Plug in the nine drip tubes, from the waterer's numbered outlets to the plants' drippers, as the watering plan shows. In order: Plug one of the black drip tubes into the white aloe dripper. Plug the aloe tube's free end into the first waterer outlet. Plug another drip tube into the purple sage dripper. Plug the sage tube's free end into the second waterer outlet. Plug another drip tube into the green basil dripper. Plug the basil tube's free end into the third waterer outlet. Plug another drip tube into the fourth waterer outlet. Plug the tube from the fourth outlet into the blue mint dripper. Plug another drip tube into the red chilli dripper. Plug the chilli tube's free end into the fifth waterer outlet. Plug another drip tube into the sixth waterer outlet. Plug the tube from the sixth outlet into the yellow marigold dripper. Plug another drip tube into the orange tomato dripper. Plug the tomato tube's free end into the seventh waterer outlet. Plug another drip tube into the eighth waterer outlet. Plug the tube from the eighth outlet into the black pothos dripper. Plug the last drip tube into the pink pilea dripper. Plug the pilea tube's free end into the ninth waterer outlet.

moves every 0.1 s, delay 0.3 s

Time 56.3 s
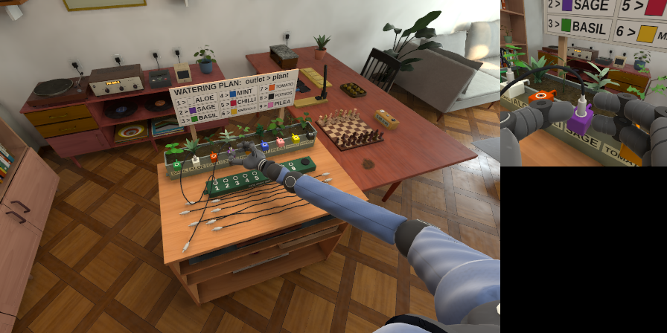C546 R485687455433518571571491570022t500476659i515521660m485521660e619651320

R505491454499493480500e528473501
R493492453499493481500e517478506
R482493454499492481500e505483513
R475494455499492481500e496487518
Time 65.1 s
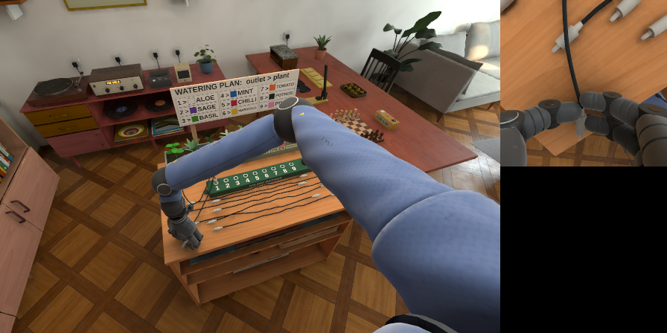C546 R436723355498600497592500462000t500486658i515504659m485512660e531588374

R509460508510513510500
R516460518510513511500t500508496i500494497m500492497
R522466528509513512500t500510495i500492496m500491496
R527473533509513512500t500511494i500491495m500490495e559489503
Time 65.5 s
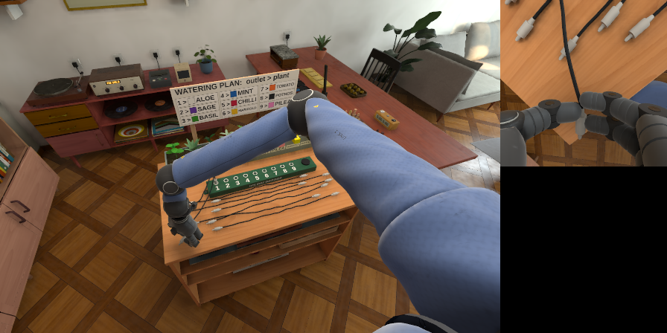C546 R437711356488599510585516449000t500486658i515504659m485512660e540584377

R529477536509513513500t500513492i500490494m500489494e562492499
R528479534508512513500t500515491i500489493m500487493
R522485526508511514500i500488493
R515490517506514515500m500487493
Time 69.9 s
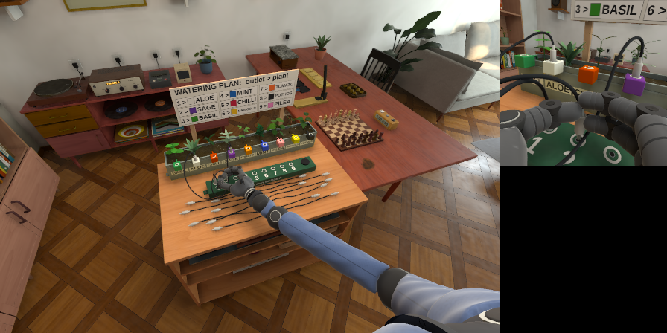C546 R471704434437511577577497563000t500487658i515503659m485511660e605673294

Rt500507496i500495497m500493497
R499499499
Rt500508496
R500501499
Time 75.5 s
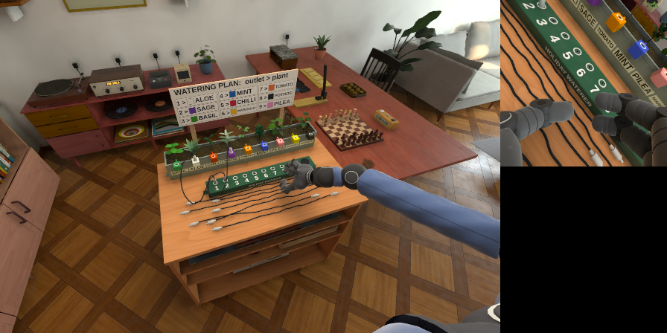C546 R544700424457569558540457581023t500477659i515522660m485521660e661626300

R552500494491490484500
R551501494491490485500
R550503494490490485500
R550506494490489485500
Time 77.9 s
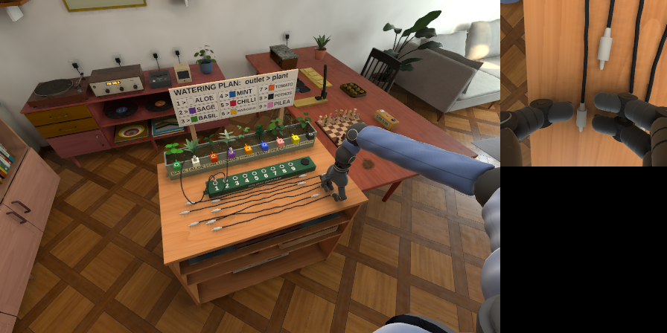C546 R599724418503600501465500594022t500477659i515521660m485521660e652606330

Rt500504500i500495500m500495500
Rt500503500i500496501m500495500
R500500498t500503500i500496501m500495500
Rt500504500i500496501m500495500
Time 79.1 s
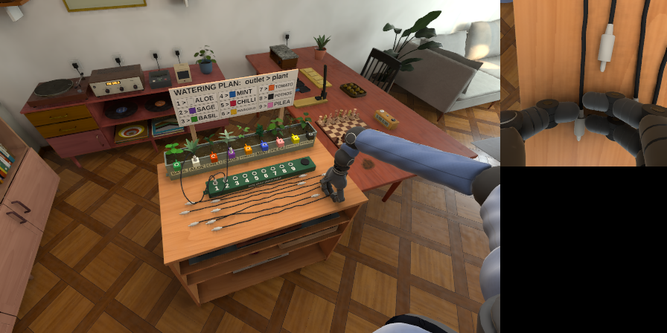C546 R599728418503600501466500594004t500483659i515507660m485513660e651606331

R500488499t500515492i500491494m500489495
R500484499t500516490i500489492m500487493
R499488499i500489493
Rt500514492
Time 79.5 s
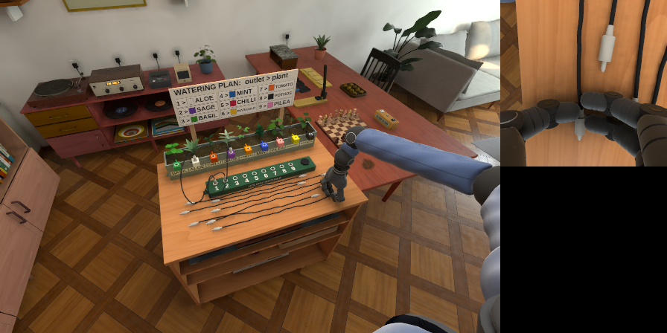C546 R599727418503600501465500594001t500485658i515505660m485512660e651605330

R499498499
Ri500489494
Rt500512493i500490495m500489495
Rt500510495i500491496m500491496
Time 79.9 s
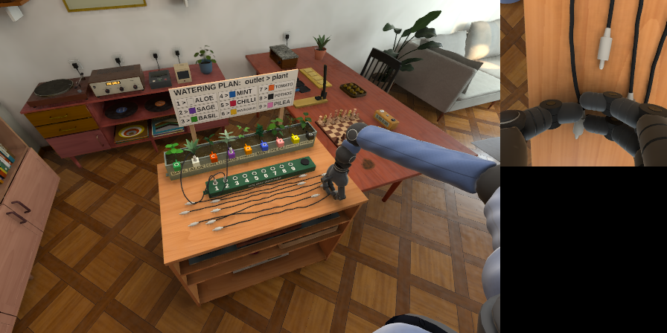C546 R599723418503600501465500594000t500488657i515505659m485511659e652604330

Rt500509495i500492496
R499497499t500507496i500493496m500493496
Rt500505497i500495497m500495497
Rt500503499i500497499m500497499
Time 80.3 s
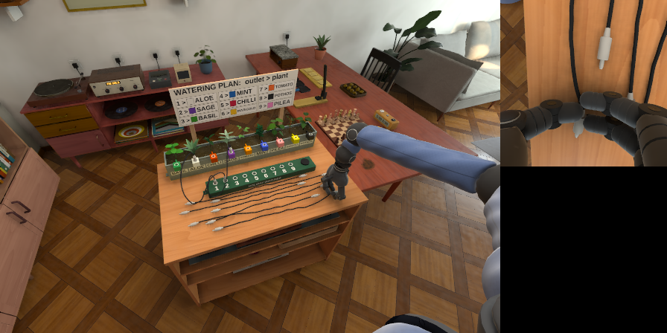C546 R599723418503600501465500594000t500488658i515505660m485511660e652604330

hold
hold
hold
hold
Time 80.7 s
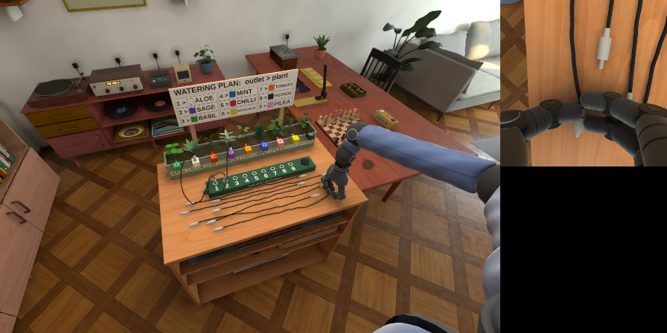C546 R599723418503600501465500594000t500487659i515505661m485511660e652604330

R499494499501502500500
R499488498503503502500
R500478498505505503500
R500469497506506505500
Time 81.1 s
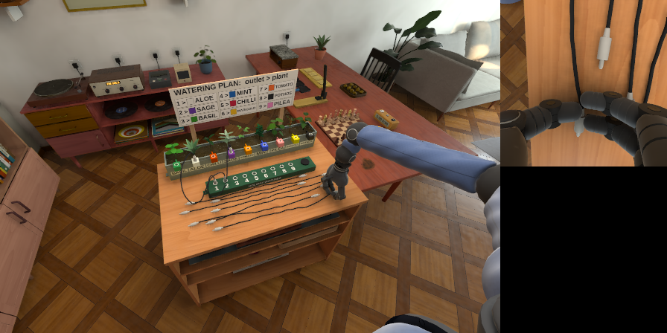C546 R599723418503600501466500594000t500487659i515505661m485511660e652604330

R499457498507507506500
R497450499507507506500
R490447501506507506500
R482449502506507507500e514481491
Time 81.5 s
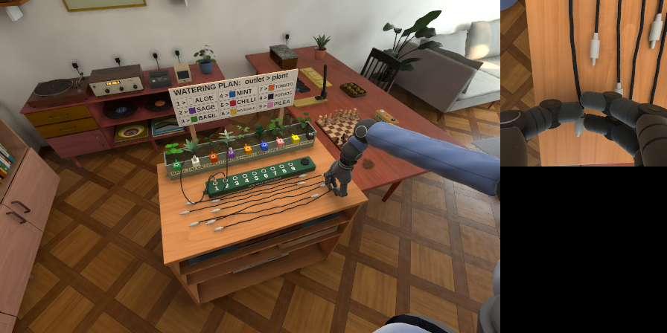C546 R599713418498600508473491596000t500487659i515505661m485511660e658600325

R472455503506507507500e508487496
R465460504506507507500
R458467506506507507500
R454472507506507507500
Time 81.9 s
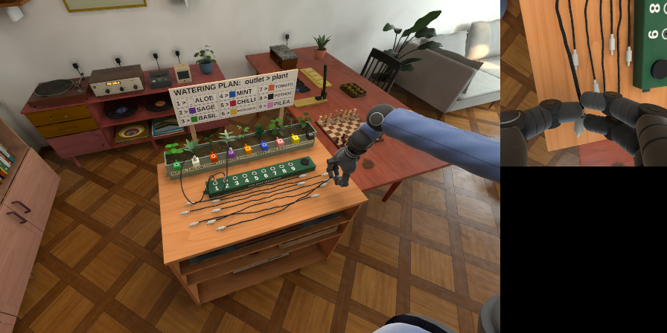C546 R594691419491598519485480597000t500487659i515505661m485511660e667592319

R451477507505506507500
R450480506505506507500
R449482507506506508500
R449483507506507508500e488509511
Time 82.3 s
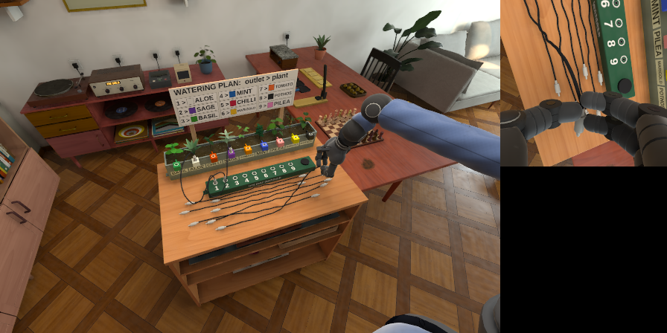C546 R576678422484594529498470596000t500487659i515505661m485511660e666591320

R449484506505506508500
R448485507505506508500
R448486507506506508500
R448487507506506509500
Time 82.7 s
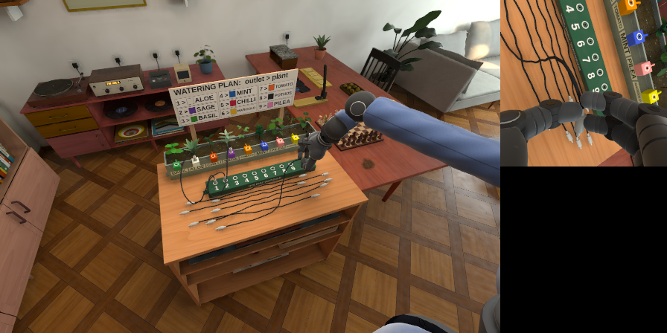C546 R554671426477590538510464593000t500487659i515505661m485511660e660595326

R448488507505506509500
R448488507505506509500e478516512
R447488507505505509500e477516512
R447489507505505509500e477518511
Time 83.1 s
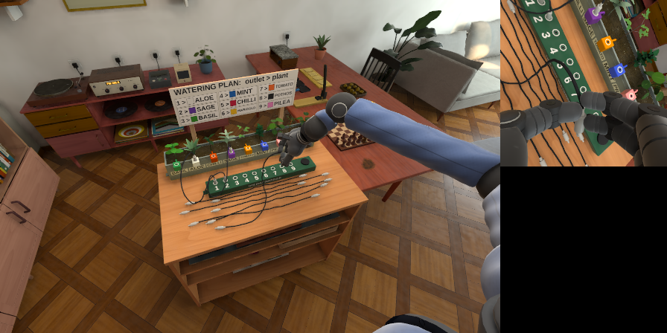C546 R533665429470583546523459588000t500487659i515505661m485511660e652601332

R447490506505505509500e475520510
R447490506505506509500e474521509
R448490506505505510500e473522507
R447491506505505510500e473523506
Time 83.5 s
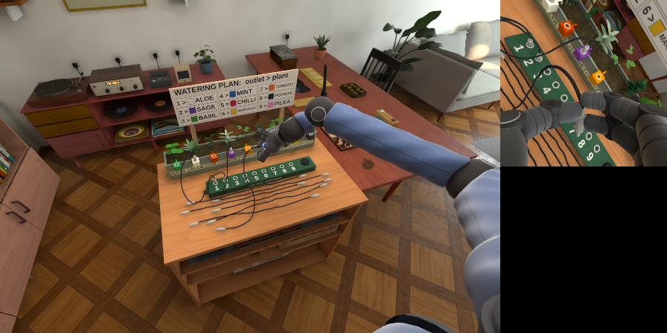C546 R510661433464576554535458583000t500487659i515505661m485511660e641609339

R447492505505505510500e471522505
R446492504505504510500e470522505
R446493504505504510500e470523503
R446494504504504510500e468523503
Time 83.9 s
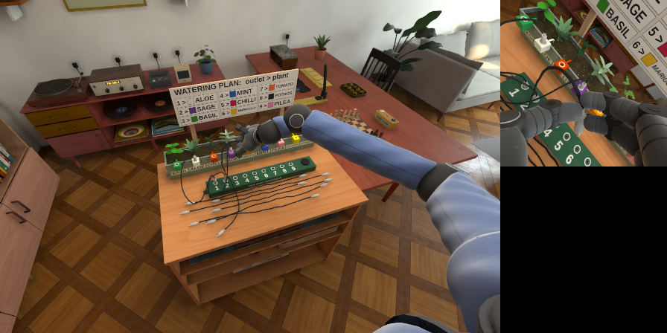C546 R488657436458567561548459578000t500487659i515505661m485511660e628617343

R446495503504504510500e468521502
R446497502505504511500e468520502
R447499500505504511500e468518501
R446502498504503511500e466517501
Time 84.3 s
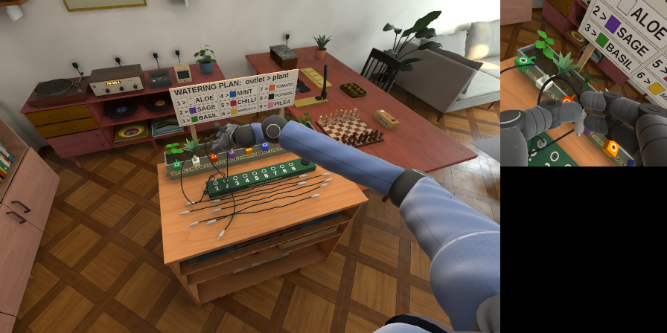C546 R465655439454558567558463572000t500487659i515505661m485511660e614626346

R446505496504503511500e465517500
R447511494505503511500e464517499
R449516493505503511500e463517498
R452521494504503511500e462518496
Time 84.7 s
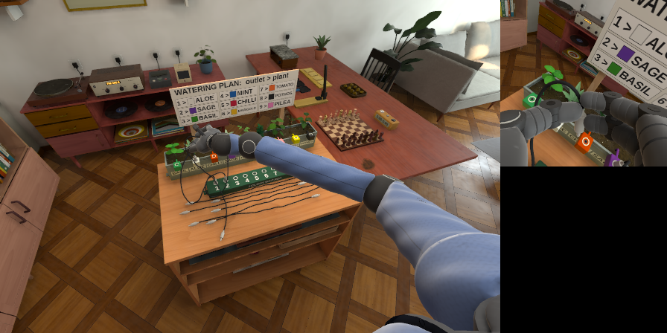C546 R443655440449547572567469567000t500487659i515505661m485511660e599634348

R458528497504502511500e463519492
R467533501504502511500e467520489
R479534503504502511500e474520486
R487532505504502511500e479519485
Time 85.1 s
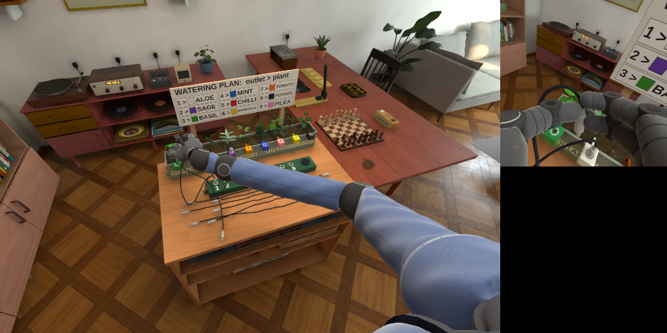C546 R422662438446536576574477563000t500487659i515505661m485511660e582641347

R493527505504502511500e483517485
R496522504504501511500e486515486
R497515503503501508500e489511490
R499509502502501505500
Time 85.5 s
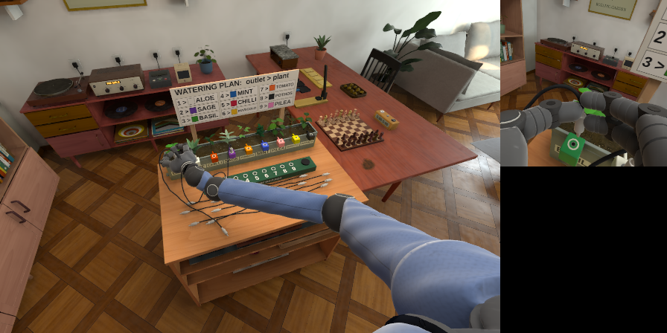C546 R414676440444523579579487560000t500487659i515505661m485511660e571649342

R499504500
hold
hold
hold
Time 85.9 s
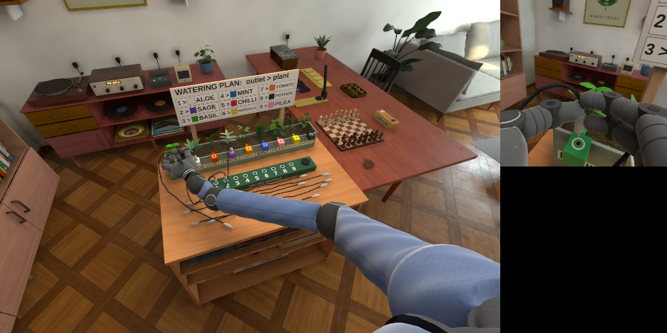C546 R413682442443515581581493559000t500487659i515505661m485511660e566654338

hold
hold
hold
R499499499
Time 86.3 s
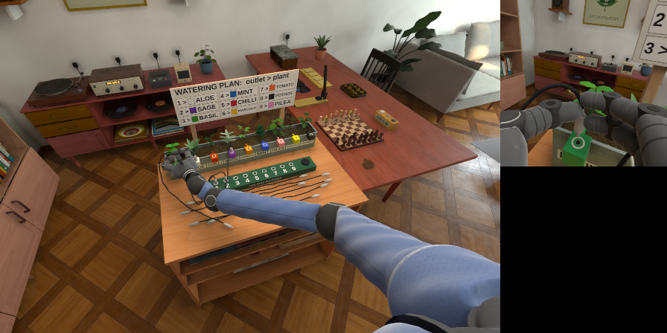C546 R413682442443515581581493559000t500487659i515505661m485511660e566654337

hold
R500501499
R501503498
R501504498
R500504499
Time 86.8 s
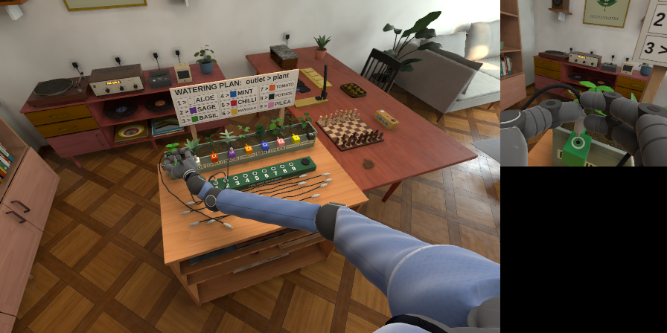C546 R413682442443515581581493559000t500487659i515505661m485511660e566654337

R499504499
R499503499
R499503499
R500504499500500501500
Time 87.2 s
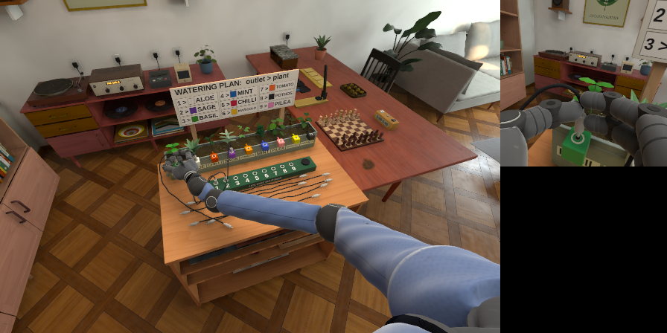C546 R413684442443515581581493559000t500487659i515505661m485511660e566655336

R500505498
R500507498
R500508498501500500500
R500508498i500496498m500495498e498500500
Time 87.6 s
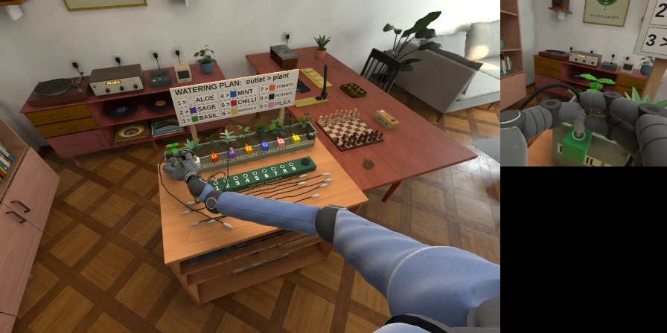C546 R413686442443514581581493559000t500487659i515505661m485511661e566656336

R500509498t500505497i500496497
R500508499
Rt500506497i500495497m500494497
hold
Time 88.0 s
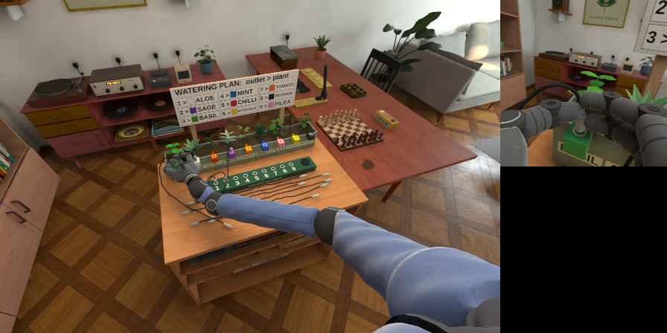C546 R413688442442513581581493559000t500487659i515505661m485511661e565656335

Rt500507496m500493497
hold
Rt500508495i500494496m500492496
R501504498t500506496i500496497m500494497
R501501498t500500498i500504498m500500498
R502499496t500492501i500514500m500508499
R505498492t500490501i500516500m500510499
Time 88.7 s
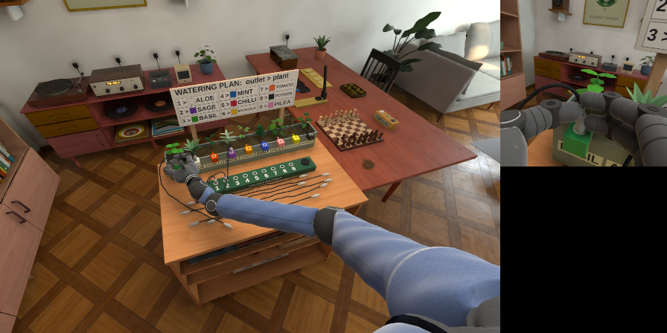C546 R413688442442513581581493559000t500487659i515504660m485511661e564656336

R510496484500499498500t500489502i500514501m500511501
R516493476500499494500t500494499i500507500m500509500e525497500
R522491468501499489500t500499499m500506500e533493502
R524490463501498484500m500501500e537490504
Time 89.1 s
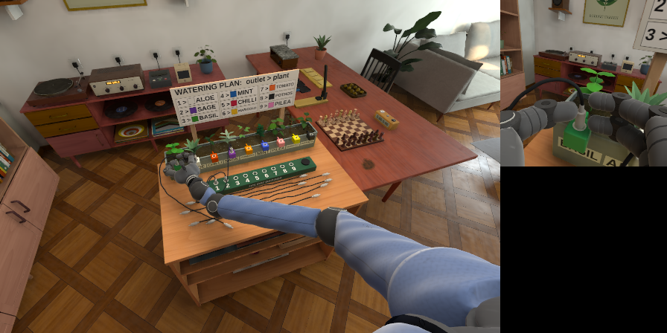C546 R415688440443514581581493559016t500479659i515517660m485518659e566657334

R525490460501497481500m500498500e538487505
R525490459501496481500e536485506
R525491458501495481500e534484505
R525491458501495480500e532484505
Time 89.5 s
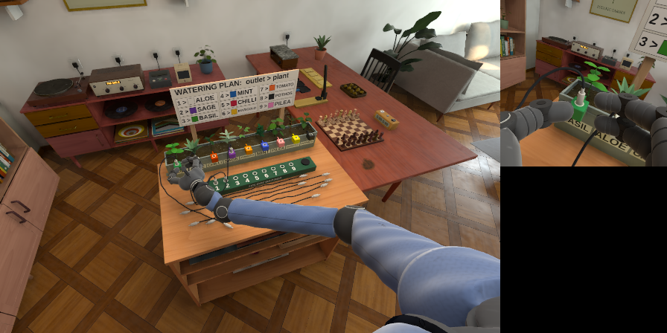C546 R424685426444524579577478560024t500477659i515522660m485524660e579654335

R525492457500495480500e529484505
R524492457500494480500e527484505
R520493463500493481500e522485505
R514494473499493481500e516487505
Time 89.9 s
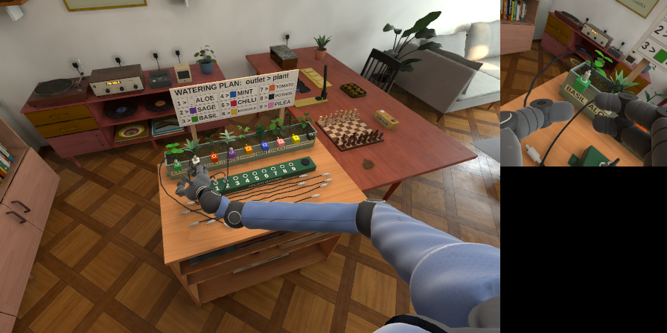C546 R435682409448538576563458565023t500477659i515522660m485522660e594648337

R508496483505488477500e509481514
R503497493515480470500e504465528
R500499498521474464500e499454537
R499499500523472462500
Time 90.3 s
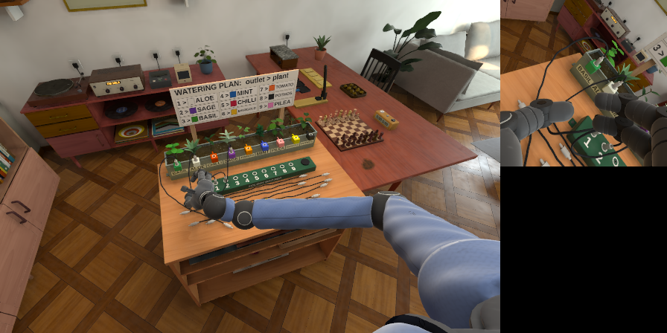C546 R443680395453551571542442570023t500477659i515522660m485522660e602642339

R499499499523472463500e491447537
R499498499523472463500
R499498499523472463500e483444533
R500500498523472463500
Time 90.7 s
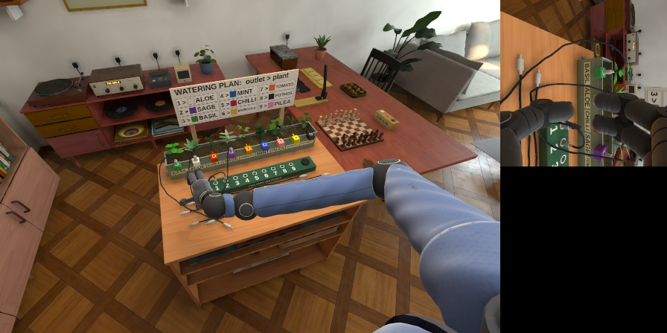C546 R444680394453553571481416551023t500477659i515522660m485522660e601624354

R500499499523472463500e474441528
R500499499524472462500
R499498500524471461500e462439522
R499500499524471461500
